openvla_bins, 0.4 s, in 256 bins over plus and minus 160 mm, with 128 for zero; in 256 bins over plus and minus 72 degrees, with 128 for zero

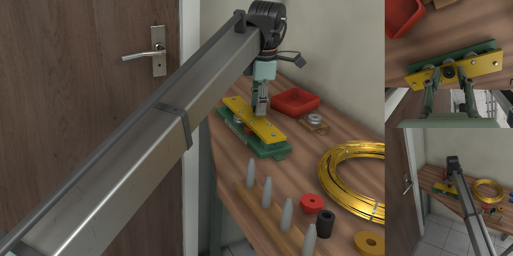R 170 -56 1000, 0 87 50, 10 50 -86, 38. Base. Camera 519, 0 -87 -50

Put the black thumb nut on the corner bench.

128 129 128 128 201 170 102 128 128 128
